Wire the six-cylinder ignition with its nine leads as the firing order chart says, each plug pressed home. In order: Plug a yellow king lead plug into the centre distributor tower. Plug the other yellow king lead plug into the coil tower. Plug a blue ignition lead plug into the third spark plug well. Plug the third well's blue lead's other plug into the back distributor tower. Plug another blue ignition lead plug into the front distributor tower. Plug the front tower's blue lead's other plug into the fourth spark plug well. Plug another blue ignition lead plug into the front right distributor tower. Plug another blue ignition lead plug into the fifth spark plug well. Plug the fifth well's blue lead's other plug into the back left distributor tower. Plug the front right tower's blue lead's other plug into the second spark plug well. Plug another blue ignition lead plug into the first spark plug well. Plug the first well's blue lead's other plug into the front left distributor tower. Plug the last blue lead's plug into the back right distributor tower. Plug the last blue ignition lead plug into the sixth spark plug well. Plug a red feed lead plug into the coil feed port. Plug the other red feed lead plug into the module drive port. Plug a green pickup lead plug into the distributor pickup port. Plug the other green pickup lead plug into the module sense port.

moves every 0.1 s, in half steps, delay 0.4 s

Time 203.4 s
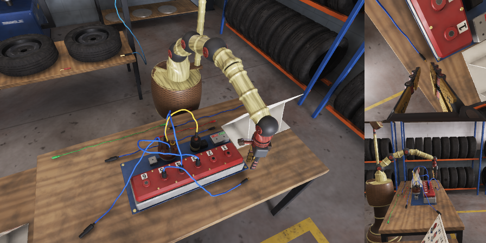C548 R594722384507600501500499600028e542621474

R494572494502470494500
R496558499501484496500
R496538502
R498516503
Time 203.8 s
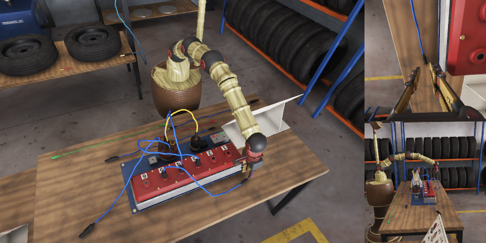C548 R592737380514599507458499591028e541634466

R498504503
hold
hold
R496500502
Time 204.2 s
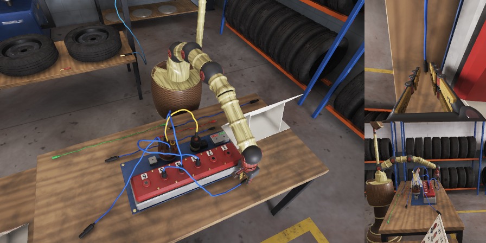C548 R592750379516598511445499583028e541644463

R494504501
R494506501
R494506501498498499500
R494506501
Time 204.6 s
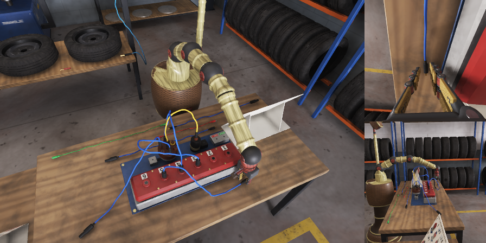C548 R592751379516598511445500584028e541644462

R493508500
R494508498
R497508501
R501506506
